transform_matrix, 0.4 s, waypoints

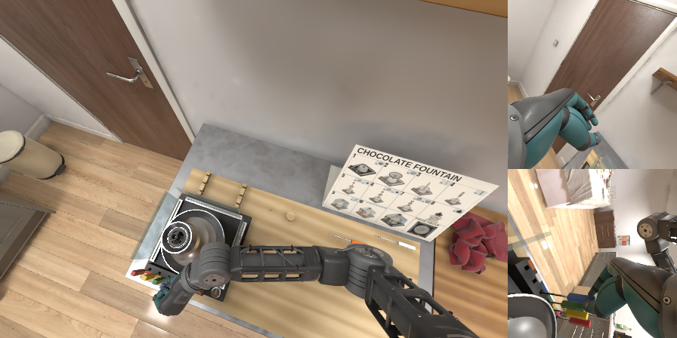R 134 242 204, 20 70 -68, -96 28 1, 2, tips 17 34 124, 16 58 126, 7 45 64, -10 42 57. L 158 490 467, 53 -77 -34, -82 -57 0, 14, tips 15 -32 124, 21 -61 125, 4 -61 125, -13 -61 122. Base. Head 0 68. Camera 217 0 869, 37 0 -93, 0 -100 0
right matrix: -0.195 -0.961 0.198 0.134 -0.656 0.278 0.702 0.242 -0.729 0.007 -0.684 0.204; gripper: 0.002; thumb: 0.017 0.034 0.124; index: 0.016 0.058 0.126; middle: 0.007 0.045 0.064; ring: -0.010 0.042 0.057
left matrix: 0.199 -0.821 0.535 0.158 -0.280 -0.570 -0.772 0.490 0.939 0.004 -0.343 0.467; gripper: 0.014; thumb: 0.015 -0.032 0.124; index: 0.021 -0.061 0.125; middle: 0.004 -0.061 0.125; ring: -0.013 -0.061 0.122
base: 0.000 0.000 0.000
head: 0.000 1.190

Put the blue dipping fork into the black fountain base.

right matrix: -0.197 -0.957 0.214 0.131 -0.653 0.291 0.699 0.243 -0.731 -0.002 -0.682 0.180; gripper: 0.000; thumb: 0.017 0.041 0.123; index: 0.017 0.050 0.123
left matrix: 0.199 -0.821 0.535 0.158 -0.280 -0.570 -0.772 0.491 0.939 0.004 -0.343 0.467
